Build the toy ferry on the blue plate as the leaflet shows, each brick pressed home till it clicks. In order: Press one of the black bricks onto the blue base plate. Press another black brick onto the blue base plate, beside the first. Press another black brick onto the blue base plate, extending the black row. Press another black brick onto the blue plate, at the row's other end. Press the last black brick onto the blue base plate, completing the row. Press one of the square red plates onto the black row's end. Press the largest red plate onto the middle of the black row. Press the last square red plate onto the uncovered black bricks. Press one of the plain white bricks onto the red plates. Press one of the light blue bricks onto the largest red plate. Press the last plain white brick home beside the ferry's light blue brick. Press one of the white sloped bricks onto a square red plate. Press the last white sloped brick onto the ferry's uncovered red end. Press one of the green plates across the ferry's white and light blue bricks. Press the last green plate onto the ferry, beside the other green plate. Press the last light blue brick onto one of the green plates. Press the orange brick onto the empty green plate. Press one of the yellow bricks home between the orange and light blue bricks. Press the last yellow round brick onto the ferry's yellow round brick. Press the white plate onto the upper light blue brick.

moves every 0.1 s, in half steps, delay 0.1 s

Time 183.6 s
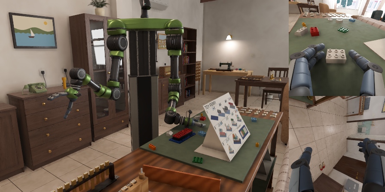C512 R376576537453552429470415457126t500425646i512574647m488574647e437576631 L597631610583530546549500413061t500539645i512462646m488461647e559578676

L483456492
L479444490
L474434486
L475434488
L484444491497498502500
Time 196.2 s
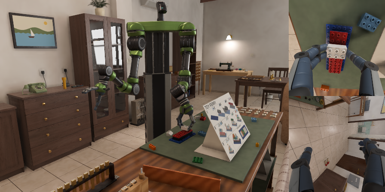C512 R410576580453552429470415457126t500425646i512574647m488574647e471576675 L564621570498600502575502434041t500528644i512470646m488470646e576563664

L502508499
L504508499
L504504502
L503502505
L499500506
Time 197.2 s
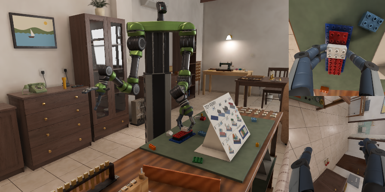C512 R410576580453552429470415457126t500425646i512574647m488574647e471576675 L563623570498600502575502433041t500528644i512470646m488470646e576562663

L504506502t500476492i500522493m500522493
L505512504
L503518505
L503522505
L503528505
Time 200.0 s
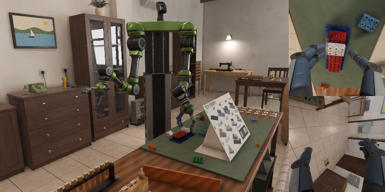C512 R410576580453552429470415457126t500425646i512574647m488574647e471576675 L566618571497600502578504437058t500538645i512463646m488463646e579564665

L624486563502442511500
L631492569502438511500
L628496568504438509500
L616498565503444508500
L608500560502446506500
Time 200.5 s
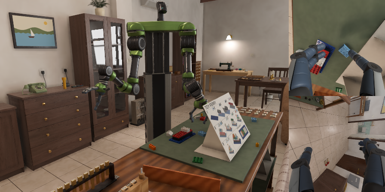C512 R410576580453552429470415457126t500425646i512574647m488574647e471576675 L592616584488599500596512475058t500538645i512463646m488463646e589570675

L612500562501446504500
L619500567501442502500
L624500571501440502500
L623502569501442502500
L614502563503446501500
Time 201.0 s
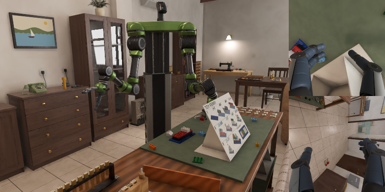C512 R410576580453552429470415457126t500425646i512574647m488574647e471576675 L616616597486599495598515516058t500538645i512463646m488463646e597573683

L602500555502452499500
L592500547503458498500
L588500542503464498500
L590502541503464498500
L594502540503464498500
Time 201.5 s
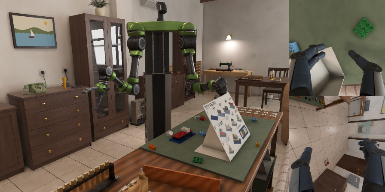C512 R410576580453552429470415457126t500425646i512574647m488574647e471576675 L638616608488599492587515547058t500538645i512463646m488463646e602573685

L604504544505462497500
L615504546508460497500
L627508550509456496500
L637510550509456496500
L642512554510456493500
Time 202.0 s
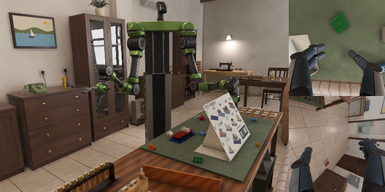C512 R410576580453552429470415457126t500425646i512574647m488574647e471576675 L662617617492599493569511571058t500538645i512463646m488463646e612570682

L645512555510458493500
L642512557509462492500
L639514556507464493500
L626516555507468493500
L607518549504474492500
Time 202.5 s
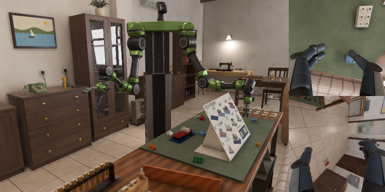C512 R410576580453552429470415457126t500425646i512574647m488574647e471576675 L692621629497600498545503589058t500538645i512463646m488463646e628562676

L575520536503482493500
L544520523501490494500
L519514511501494497500
hold
hold
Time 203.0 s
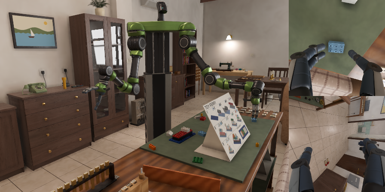C512 R411576580453552429470415457126t500425646i512574647m488574647e471576675 L706625635500600500535500594058t500538645i512463646m488463646e635558675

hold
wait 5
L496498501
hold
hold
hold
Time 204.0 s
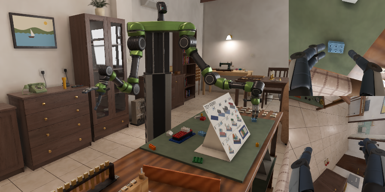C512 R411576580453552429470415457126t500425646i512574647m488574647e471576675 L705625634500600500535500594058t500538645i512463646m488463646e635558675

L499506498
L498516497
L498524497500502500500
L497528499
L498526501
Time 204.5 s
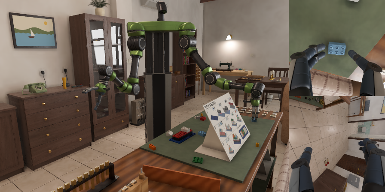C512 R411576580453552429470415457126t500425646i512574647m488574647e471576675 L705629634500600500536500593058t500538645i512463646m488463646e636557674

L498520501
hold
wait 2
Lt500496500i500504500m500504500
L499500503t500495500i500505500m500505500
hold
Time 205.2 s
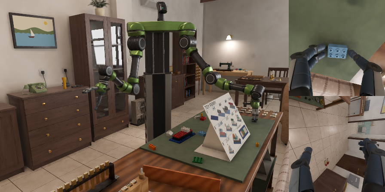C512 R411576580453552429470415457126t500425646i512574647m488574647e471576675 L705631634500600500536500593055t500537645i512464646m488464646e636557674

Lt500495500i500505500m500505500
Lt500496500i500504500m500505500
Lt500496500i500504500
Lt500501500i500504500m500501500
Lt500495499m500503499
Lt500484496i500511498m500511498
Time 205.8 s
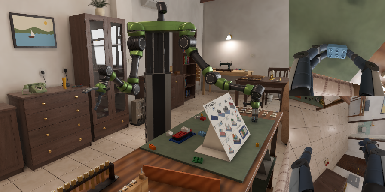C512 R411576580453552429470415457126t500425646i512574647m488574647e471576675 L705632634500600500536500593045t500533645i512470646m488470646e636557674

Lt500474491i500517495m500519495
Lt500474490i500520494m500520494
Lt500474491i500522494m500522494
Lt500475492
hold
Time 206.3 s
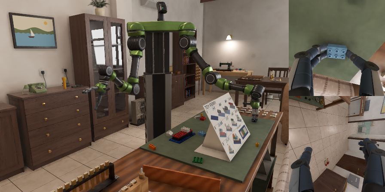C512 R411576580453552429470415457126t500425646i512574647m488574647e471576675 L705632634500600500536500593041t500529644i512470646m488470646e636557674

hold
L498480501
L493462500
L468448488498506501500
L436448473498512504500
L400456459496520505500
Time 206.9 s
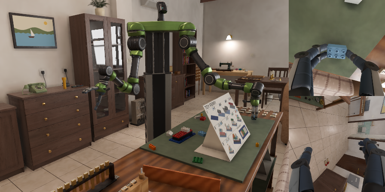C512 R411576580453552429470415457126t500425646i512574647m488574647e471576675 L701625632500600499538501592041t500529644i512470646m488470646e632560675

L378462452494526506500
L366472450493530507500
L361478451491532508500
L359484455491536508500
L359486455488538508500
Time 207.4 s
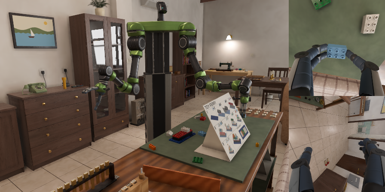C512 R410576580453552429470415457126t500425646i512574647m488574647e471576675 L673619621495600495557507582041t500529644i512470646m488470646e616568680

L362488455488540508500
L366490455490542507500
L377494457492540506500
L390496461493540504500
L403496464493536504500
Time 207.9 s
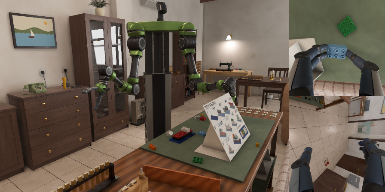C512 R410576580453552429470415457126t500425646i512574647m488574647e471576675 L645617611489599491578514561041t500529644i512470646m488470646e604573684

L411496464495536503500
L415498463497534502500
L417498462498536501500
L413498457499538503500
L407496451499544503500
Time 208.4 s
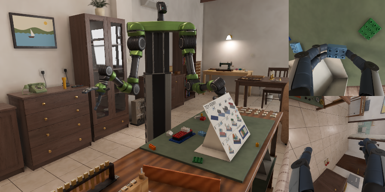C512 R410576580453552429470415457126t500425646i512574647m488574647e471576675 L626617603485599493591516537041t500529644i512470646m488470646e599573683

L395494440498550501500
L386494437500554500500
L383494434499556498500
L387494436501554497500
L391494438499552496500
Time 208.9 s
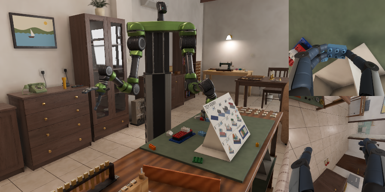C512 R410576580453552429470415457126t500425646i512574647m488574647e471576675 L603616589484599499599516500041t500529644i512470646m488470646e592570675

L393492441499552496500
L387492439497554495500
L380492436498556494500
L373494433497558492500
L373494433496558491500
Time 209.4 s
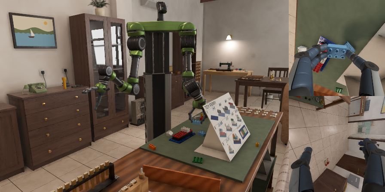C512 R410576580453552429470415457126t500425646i512574647m488574647e471576675 L578614575490599505591511461041t500529644i512470646m488470646e582564665

L382496439495554489500
L399500450493546490500
L431508465494532492500
L464514478495520496500
Lt500476493i500523493
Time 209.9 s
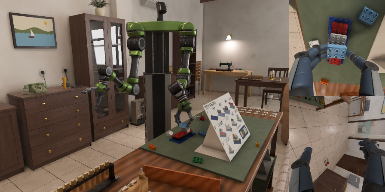C512 R410576580453552429470415457126t500425646i512574647m488574647e471576675 L558616565499600504575503434041t500529644i512470646m488470646e573557657

hold
L501500502
hold
hold
hold
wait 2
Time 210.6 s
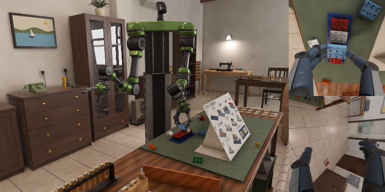C512 R410576580453552429470415457126t500425646i512574647m488574647e471576675 L558616564499600503574503433041t500529645i512471646m488471646e572557657

hold
hold
hold
L504498502
L505498504
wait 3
L498506501499500498500
L497514502497498499500
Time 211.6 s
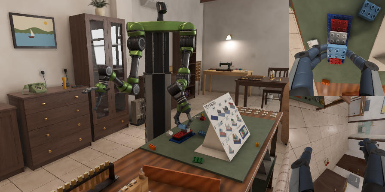C512 R410576580453552429470415457126t500425646i512574647m488574647e471576675 L558617564499600503574503433041t500529645i512471646m488471646e573557657

L497522502
L499524503
L502522503
L504516502
L507512500
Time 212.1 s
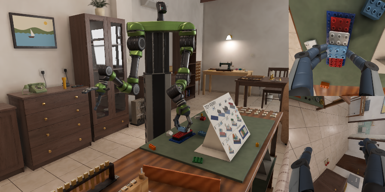C512 R410576580453552429470415457126t500425646i512574647m488574647e471576675 L558621564499600502575502434041t500529645i512471646m488471646e572557657

L507510500
L506506501499500498500
L503502505
L502502506
L500502507
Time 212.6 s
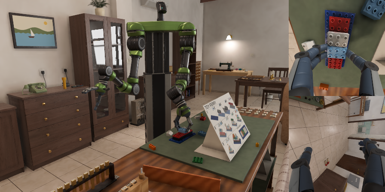C512 R410576580453552429470415457126t500425646i512574647m488574647e471576675 L558623564500600502575501434041t500529645i512471646m488471646e572557657

hold
L501502502
L501506502
L502512503
L501518504
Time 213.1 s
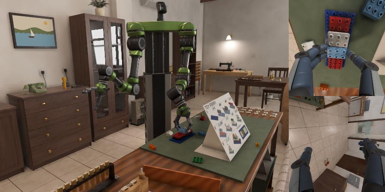C512 R410576580453552429470415457126t500425646i512574647m488574647e471576675 L558623564500600501575501434041t500529645i512471646m488471646e572556657

L502524506
L502528506
L502528506
L502528506t500474491i500520495
hold
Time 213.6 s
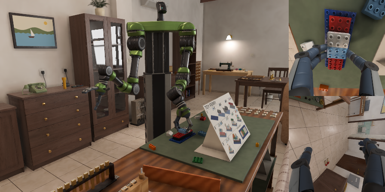C512 R410576581453552429470415457126t500425646i512574647m488574647e471576675 L558624564500600501575500434041t500529645i512471646m488471646e572556656

hold
hold
L502512506
L501498504t500481494i500516496m500516496
L502496503t500493498i500506499m500506499
Lt500501500i500499500m500499500
